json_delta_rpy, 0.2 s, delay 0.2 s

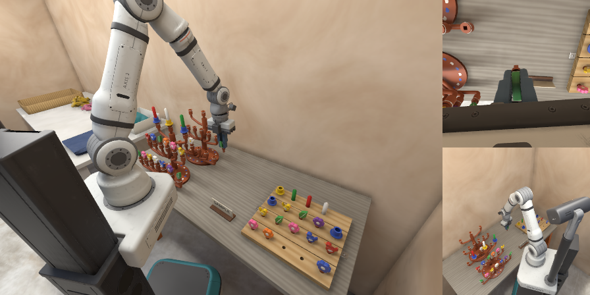R 381 -257 215, 0 -1 -100, -39 -92 1, 11. Base. Camera -350 -426 667, 82 20 -53, 19 -98 -8

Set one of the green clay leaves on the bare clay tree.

{"arm": {"position": {"x": 27.7, "y": 24.0, "z": 9.0}, "rotation": {"roll": 0.1, "pitch": -0.1, "yaw": -8.3}, "grip": 0.00}}
